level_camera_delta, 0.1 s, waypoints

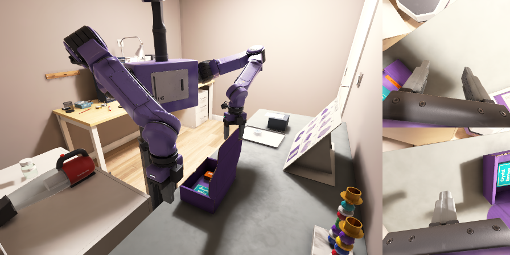R -74 396 412, 0 100 1, 52 -1 85, 0. L 192 418 819, -1 100 -3, 96 2 27, 64. Base. Camera 535, -1 41 91, 100 2 0

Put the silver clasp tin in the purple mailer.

R500500500499499500500 L577512580500532498499 B500500500
